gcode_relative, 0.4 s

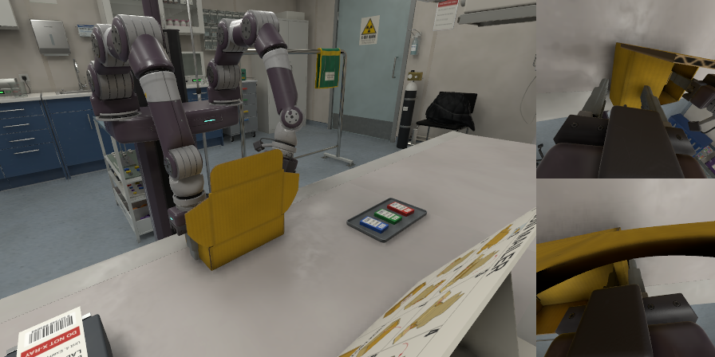R 498 -153 16, 4 1 -100, 3 -100 0, 14. L 491 65 84, 6 -43 -90, 4 -90 43, 60. Base. Camera 1037 -339 428, -74 55 -39, 60 80 -3

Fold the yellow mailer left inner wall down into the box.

T1 G91 G1 X0.0 Y-0.3 Z-0.1 A0.0 B0.0 C0.0 S12.0
T2 G91 G1 X-0.6 Y-19.7 Z-22.8 A9.6 B0.7 C0.2 S60.0
